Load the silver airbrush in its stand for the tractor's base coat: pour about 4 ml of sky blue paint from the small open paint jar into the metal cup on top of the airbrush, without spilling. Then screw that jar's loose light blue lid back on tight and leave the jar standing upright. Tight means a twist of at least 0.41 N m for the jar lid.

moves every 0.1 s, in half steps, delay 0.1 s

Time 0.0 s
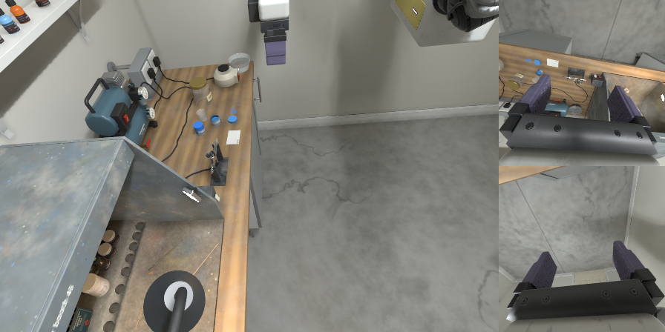C552 R522572486500600500503500600094e546538564 L504574384500600500497500400094e578517350

hold
B500503503
B500513510
B500526521
B500538531
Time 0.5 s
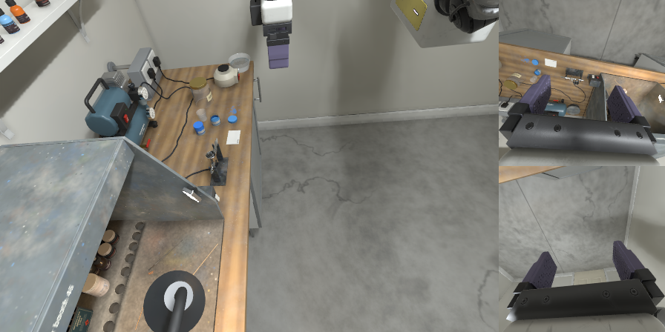C552 R522572481500600500502500600094e545538561 L505574378500600500499500400094e579517347

B501548539
B503556545
B505562550
B507564552
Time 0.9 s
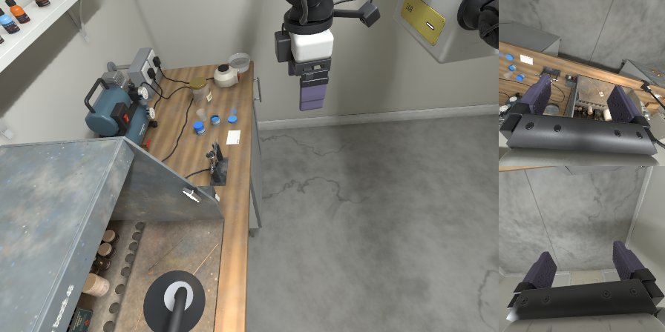C552 R520572446500600500489500599094e534538531 L516574341500600500511500401094e592517323

B509563552
B511559549
B513553545
B513545538
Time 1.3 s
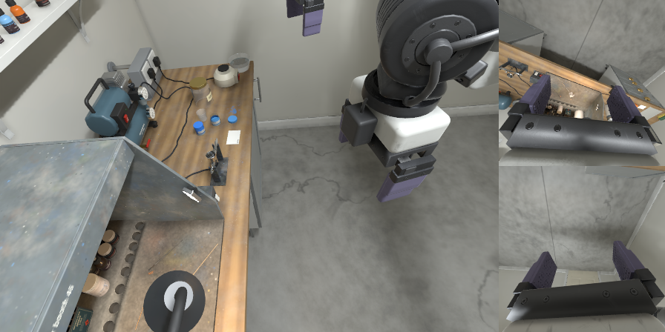C552 R521572401500600500474500597094e522538487 L533574298500600500526500403094e611517291

B511535530
B507523520
B503511510
hold
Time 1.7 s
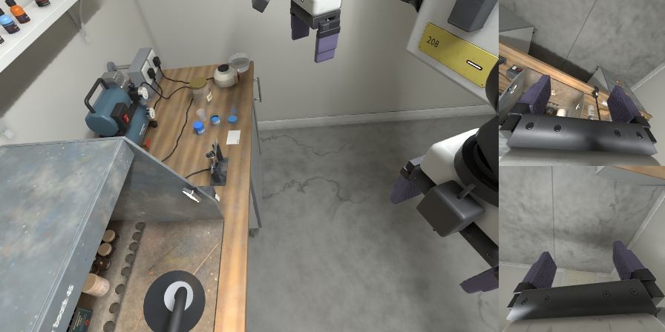C552 R523572378500600500467500594094e516538460 L543574276500600500534500406094e623517273

hold
hold
hold
hold
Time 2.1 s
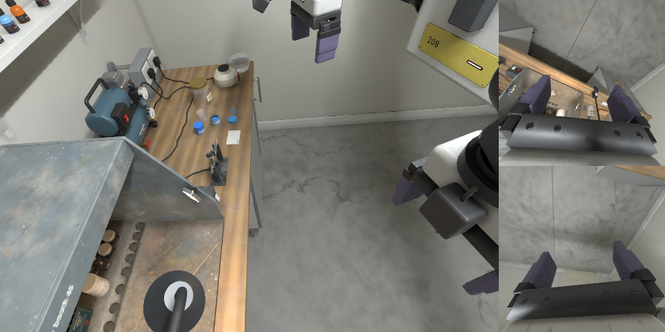C552 R523572379500600500467500594094e516538459 L543574276500600500534500406094e624517272

hold
L497502500499498501500
L493506499499496504500
L487512496497492506500
L481518496496488510500
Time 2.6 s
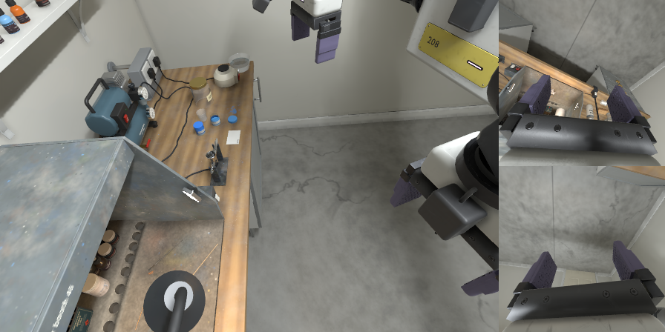C552 R523572378500600500467500594094e516538459 L542574276498600500535500406094e624517272

L474524495495484514500
L469528495495480517500
L463532496496476521500
L459534497497476527500
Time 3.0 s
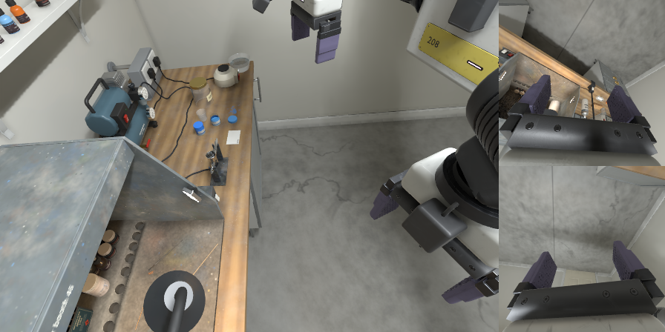C552 R523572378500600500467500594094e516538459 L537579275489599495546501411094e622518272

L458536499498476528500
L455536501501474531500
L452538507507474534500
L452538513511476538500e483504503
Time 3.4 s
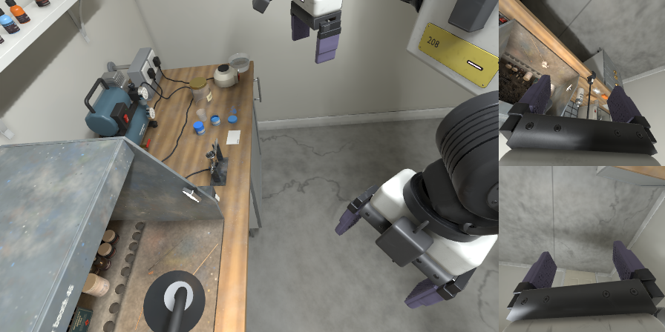C552 R522572378500600500467500594094e516538459 L527587274471595490561511421094e619519272

L454538520517478538500e482502505
L459536530522480537500e482504502
L463534539531484537500e482508502
L470534549536488534500
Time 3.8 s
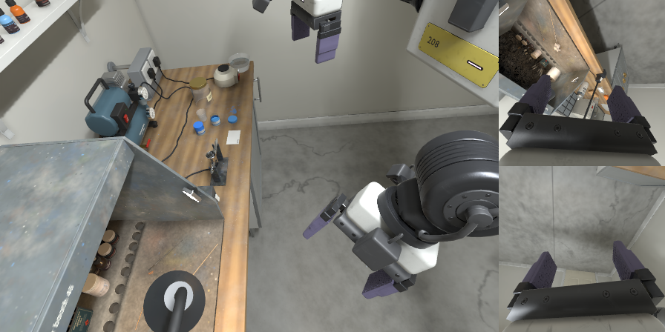C552 R523572378500600500467500594094e516538459 L517595279448585494567536435094e615520273

L479532557543492530500
L488528565550496525500
L499526571556500519500e480510501
L510522578558504514500e480508503
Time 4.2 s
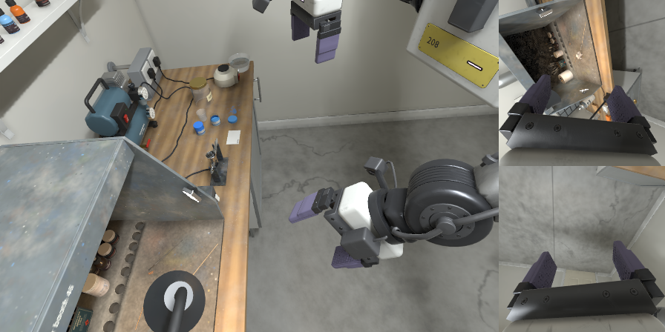C552 R523572378500600500467500594094e516538459 L512602290430570514559568456094e610522273

L522520581562508506500e479510502
L534516581565510501500e482508502
L544510579563512494500e480508503
L550508572562514487500e480510503
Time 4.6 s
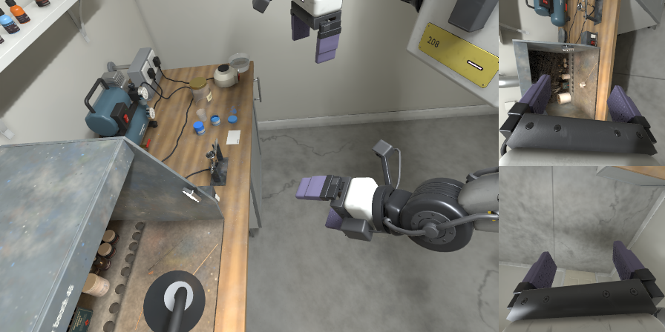C552 R523572378500600500467500594094e516538459 L516606307427551545553584489094e606524274

L555502568562518484500e479510505
L560498562559520478500e482510505
L560494553554520477500e486508503
L558490546550518476500e486508503
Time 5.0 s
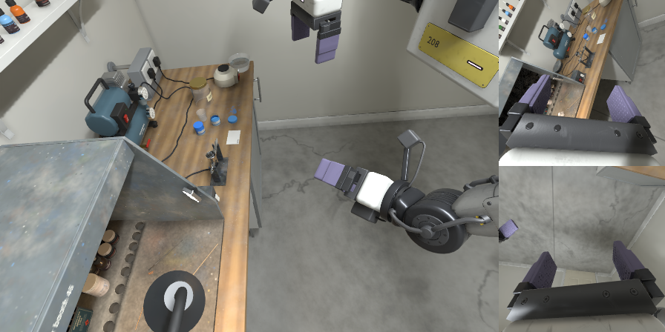C552 R522572378500600500467500594094e516538459 L528606322439532573563575519094e602525275

L555490538545518476500e486508503
L551488531537518478500e487506502
L545488523533516479500e490506502
L536490517526514481500e490506502
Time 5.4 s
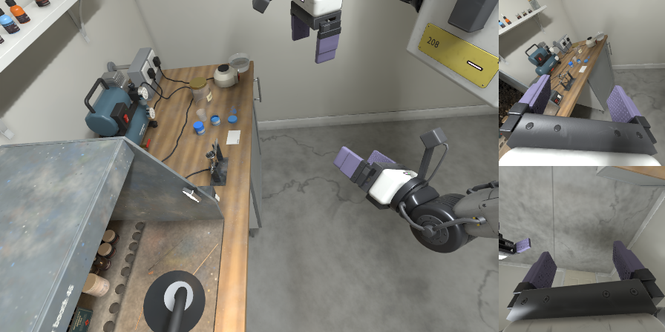C552 R523572378500600500467500594094e516538459 L540604331454514588578554532094e600527275

L529494513519512485500e493506502
L522494509515510490500e494504500
L513496504e497502500
L504498501504502498500
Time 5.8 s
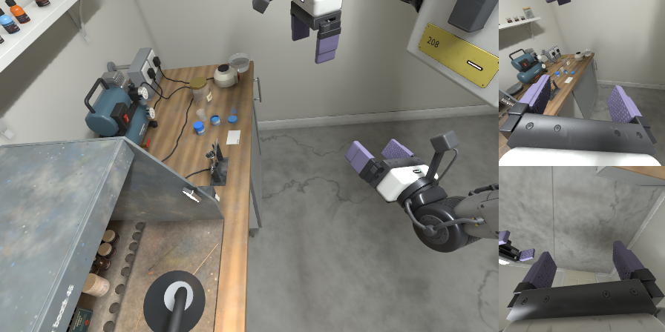C552 R523572378500600500467500594094e516538459 L547603334463504593586539532094e598528275

hold
L500500500
hold
R500500500500500500464
R499500501
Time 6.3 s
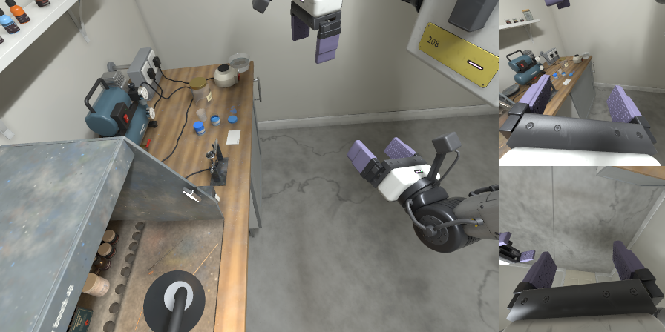C552 R523572378500600500467500594094e516538459 L547602334464503593587538532094e598528275

R497502503
R492508506500502500500
R486516512500504500500
R477528522500504500500
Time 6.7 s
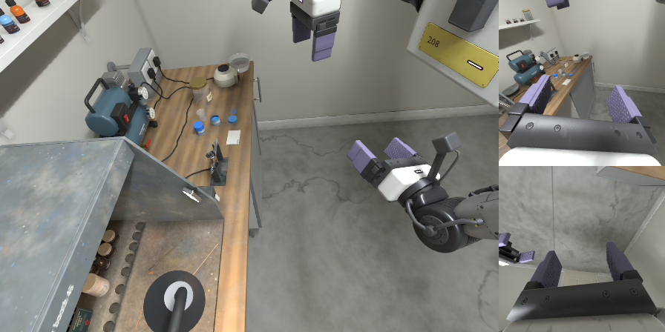C552 R522573379500600500467500594071e516539460 L547602334464503593587538532094e598528275

R464540532500506500500
R452554543500506500500
R441566551500506500500
R435572557500506500500
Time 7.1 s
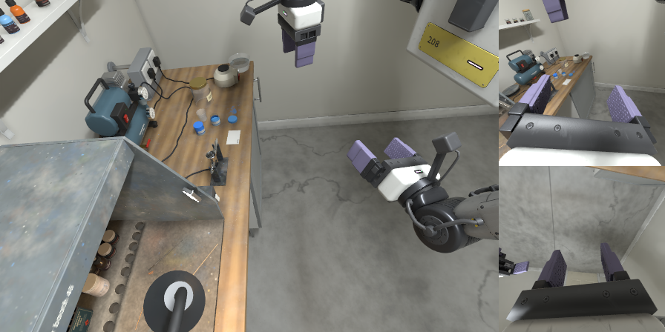C552 R514581385500600500471500596058e514545467 L547602334464503593587538532094e598528275

R435574557500506500500
R435572557500506500500e503538549
R435572557501506501500
R437570559501506501500
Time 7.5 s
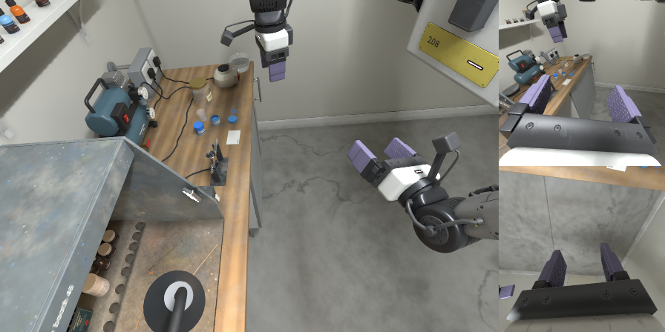C552 R500597398501600500475501597058e514555478 L547602334464503593587538532094e598528275

R437572556
R437572556500504500500
R437572556499506501500
R435572557499506501500
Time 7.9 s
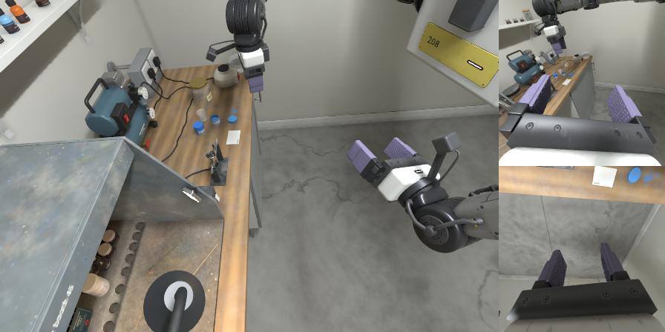C552 R486613410501600500479500598058e515564486 L547602334464503593587538532094e598528275

R435570557500506500500
R437570556501506501500
R437570556501506501500
R437572556e500530500
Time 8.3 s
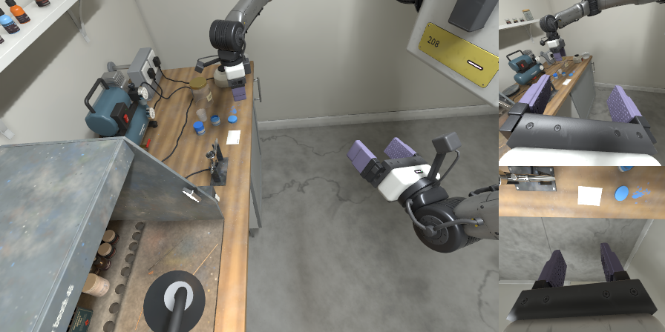C552 R472628422501600500483500599058e516572491 L547602334464503593587538532094e598528275

R437572556499504501500e497530494
R435570554499506501500e495530487
R437570556501506501500
R435570554501506501500
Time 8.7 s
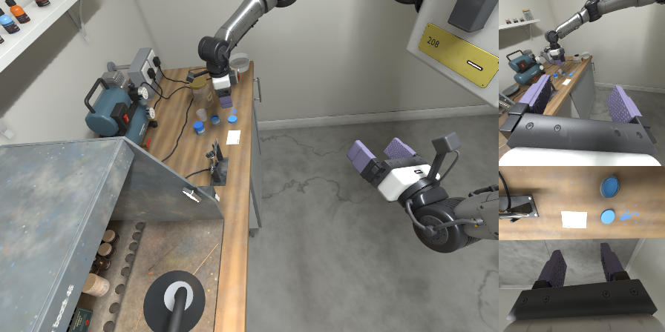C552 R459644434501600500487500599058e515578490 L547602334464503593587538532094e598528275

R437570553499506501500
R446560546499506501500
R456548535500506503500
R467534524500506503500
